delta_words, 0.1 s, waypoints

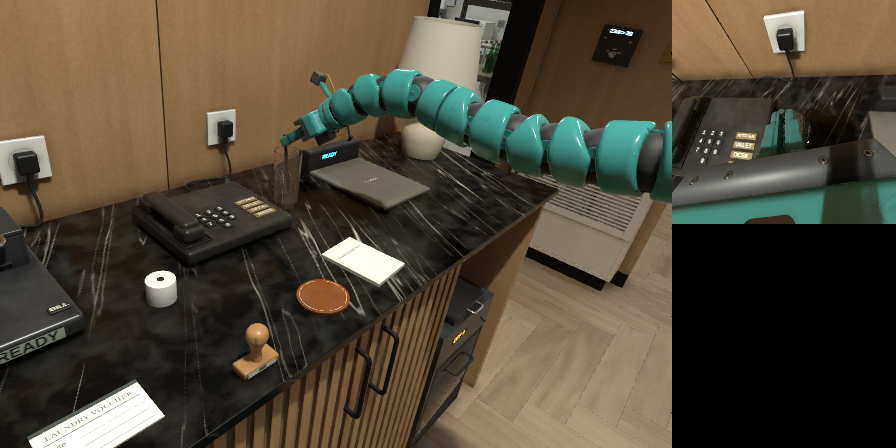R -70 345 994, -69 62 37, 47 0 88, 6. Camera 506, 6 48 87, 99 -12 0

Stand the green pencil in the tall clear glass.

R right 2 down 16 near 1 tipaway 0 close 6
